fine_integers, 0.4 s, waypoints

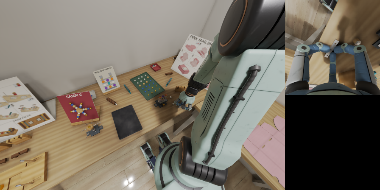R 204 -227 1, -1 -1 -100, 100 2 -1, 10, tips 0 -15 132, 10 7 132, -10 7 132. Base. Head -28 55. Camera 44 176 605, 51 -27 -82, -47 -88 0
20371,-22691,84,-22023,-22368,150,1009,0,-1516,13226,969,673,13208,-1009,681,13237,0,0,0,-4876,9613

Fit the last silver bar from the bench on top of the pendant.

20782,-22239,10620,-22025,-22369,147,730,0,-1297,13100,915,552,13125,-899,504,13101,1,1,0,-4876,9611
